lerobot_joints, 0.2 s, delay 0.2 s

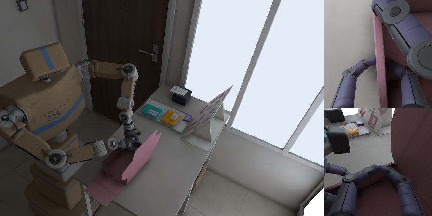R joints 65 -2 -64 62 -33 -18 147, 554 142 94, 45 75 -49, 86 -52 0, 0, tips 0 -8 145, 0 6 146. L joints 104 21 -119 98 -52 -12 -110, 490 158 20, 36 -11 -92, -11 -99 8, 5, tips 0 11 144, 0 -11 145. Torso joints 419. Base. Camera 1019 -741 1297, -29 69 -66, 88 47 10
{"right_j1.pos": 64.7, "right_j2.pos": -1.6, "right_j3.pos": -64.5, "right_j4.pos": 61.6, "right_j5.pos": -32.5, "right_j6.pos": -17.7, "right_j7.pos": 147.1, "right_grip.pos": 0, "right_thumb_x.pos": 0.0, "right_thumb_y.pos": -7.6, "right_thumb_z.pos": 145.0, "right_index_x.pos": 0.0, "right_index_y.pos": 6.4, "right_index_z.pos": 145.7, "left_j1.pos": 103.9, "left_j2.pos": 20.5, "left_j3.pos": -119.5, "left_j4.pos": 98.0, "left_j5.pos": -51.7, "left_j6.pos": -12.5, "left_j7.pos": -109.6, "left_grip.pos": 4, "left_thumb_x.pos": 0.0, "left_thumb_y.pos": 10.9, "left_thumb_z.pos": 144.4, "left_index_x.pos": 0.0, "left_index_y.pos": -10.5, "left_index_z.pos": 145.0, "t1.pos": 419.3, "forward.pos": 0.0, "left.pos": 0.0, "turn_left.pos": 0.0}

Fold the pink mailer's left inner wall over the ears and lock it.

{"right_j1.pos": 72.8, "right_j2.pos": -8.3, "right_j3.pos": -63.3, "right_j4.pos": 50.0, "right_j5.pos": -45.4, "right_j6.pos": -19.5, "right_j7.pos": 151.6, "right_grip.pos": 0, "right_thumb_x.pos": 0.0, "right_thumb_y.pos": -5.8, "right_thumb_z.pos": 144.2, "right_index_x.pos": 0.0, "right_index_y.pos": 4.3, "right_index_z.pos": 144.8, "left_j1.pos": 103.9, "left_j2.pos": 20.6, "left_j3.pos": -119.5, "left_j4.pos": 98.0, "left_j5.pos": -51.7, "left_j6.pos": -12.5, "left_j7.pos": -109.7, "left_grip.pos": 0, "left_thumb_x.pos": 0.0, "left_thumb_y.pos": 8.0, "left_thumb_z.pos": 143.5, "left_index_x.pos": 0.0, "left_index_y.pos": -7.3, "left_index_z.pos": 144.3, "t1.pos": 419.3, "forward.pos": 0.0, "left.pos": 0.0, "turn_left.pos": 0.0}
